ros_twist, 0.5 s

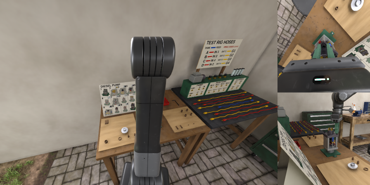R 448 -20 168, 0 0 -100, 37 93 0, 19. Base. Camera -81 11 700, 83 11 -55, 13 -99 0

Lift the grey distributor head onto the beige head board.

twist: {linear: {x: 0.000, y: 0.000, z: 0.046}, angular: {x: -0.01, y: 0.00, z: -1.52}}
gripper: {position: 0.019}
cmd_vel: {linear: {x: 0.000, y: 0.000}, angular: {z: 0.000}}
